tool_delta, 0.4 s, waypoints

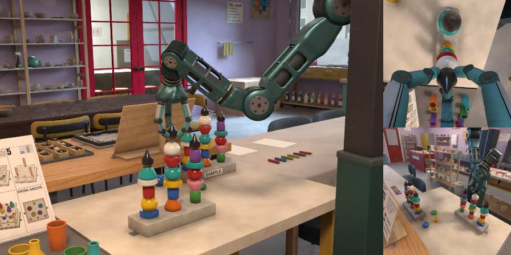R -62 268 1321, 0 100 0, 25 0 -97, 26, tips 0 -22 151, 18 11 151, -18 11 151. Base. Camera 549, 0 19 98, 100 1 0

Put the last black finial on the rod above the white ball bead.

R500500506500500500485t500521489i473484482m526485483 B500500500
